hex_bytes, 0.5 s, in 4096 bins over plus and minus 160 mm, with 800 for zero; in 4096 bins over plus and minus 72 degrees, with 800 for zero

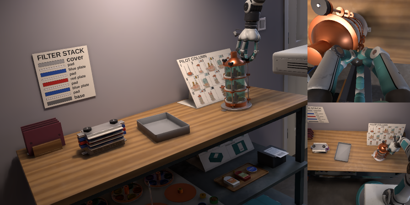R 454 262 1504, -15 99 0, 91 13 -39, 17, tips 0 -15 144, 10 -6 143, 10 10 143, -8 19 146, -8 -17 142. Base. Camera 515, -3 28 96, 99 12 0

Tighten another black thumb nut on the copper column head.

7F48107FB7FE80688EFC57FA79685A88A7A989A8868428817DA8A48897897EA8778057FE7FF
